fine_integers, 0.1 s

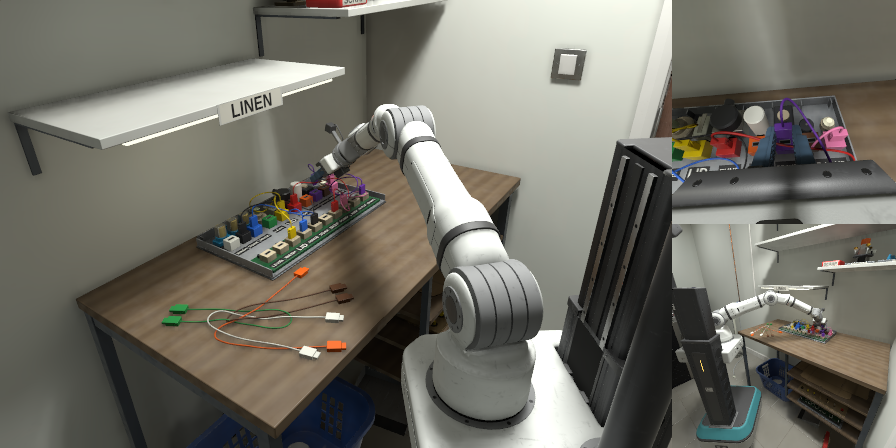R 336 -817 89, 61 -46 -65, -60 -80 0, 21. Base. Camera 268 553 651, 1 -88 -47, -100 1 -4
33603,-81698,8881,24986,-8280,11524,2071,0,0,0

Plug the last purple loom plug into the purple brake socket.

33574,-81657,8645,24957,-8356,11538,0,1,0,4
